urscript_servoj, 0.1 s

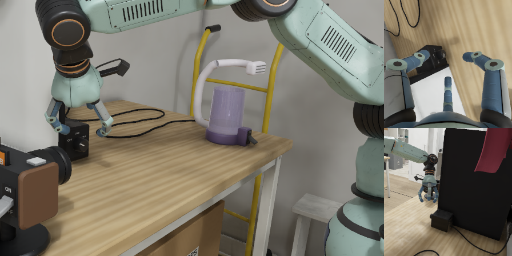R joints -49 43 59 -42 86 -64, 482 348 114, 30 -51 -81, -43 68 -59, 71, tips 0 -49 147, 35 21 146, -35 21 146. Torso joints 182. Camera -128 944 339, 50 -83 -26, -84 -53 9
servoj([-0.8560, 0.7531, 1.0316, -0.7329, 1.5037, -1.1100])
rq_move(127)
set_thumb([0.000, -0.049, 0.147])
set_index([0.035, 0.021, 0.146])
set_middle([-0.035, 0.021, 0.146])
set_torso([0.182])

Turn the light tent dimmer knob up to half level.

servoj([-0.8583, 0.7837, 1.0500, -0.8047, 1.4783, -1.1264])
rq_move(165)
set_thumb([0.000, -0.033, 0.144])
set_index([0.022, 0.014, 0.143])
set_middle([-0.022, 0.014, 0.143])
